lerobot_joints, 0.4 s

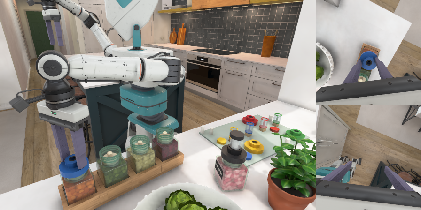R joints -5 136 35 80 -43 115 -162, 344 -375 408, 0 0 -100, 0 -100 0, 128. L joints 109 40 -101 58 -78 98 -142, 577 354 160, 0 0 -100, 34 -94 0, 54. Torso joints 391. Base. Camera 698 819 500, -63 -67 -39, -72 69 0
{"right_j1.pos": -5.4, "right_j2.pos": 136.4, "right_j3.pos": 34.5, "right_j4.pos": 80.2, "right_j5.pos": -43.2, "right_j6.pos": 115.5, "right_j7.pos": -161.5, "right_grip.pos": 100, "left_j1.pos": 108.7, "left_j2.pos": 40.0, "left_j3.pos": -101.3, "left_j4.pos": 58.3, "left_j5.pos": -78.3, "left_j6.pos": 98.2, "left_j7.pos": -142.5, "left_grip.pos": 42, "t1.pos": 390.6, "forward.pos": 0.0, "left.pos": 0.0, "turn_left.pos": 0.0}

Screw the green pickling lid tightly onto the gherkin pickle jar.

{"right_j1.pos": -5.4, "right_j2.pos": 136.4, "right_j3.pos": 34.5, "right_j4.pos": 80.2, "right_j5.pos": -43.2, "right_j6.pos": 115.5, "right_j7.pos": -161.5, "right_grip.pos": 100, "left_j1.pos": 111.7, "left_j2.pos": 38.0, "left_j3.pos": -100.2, "left_j4.pos": 54.9, "left_j5.pos": -77.9, "left_j6.pos": 102.4, "left_j7.pos": -143.8, "left_grip.pos": 42, "t1.pos": 390.7, "forward.pos": 0.0, "left.pos": 0.0, "turn_left.pos": 0.0}
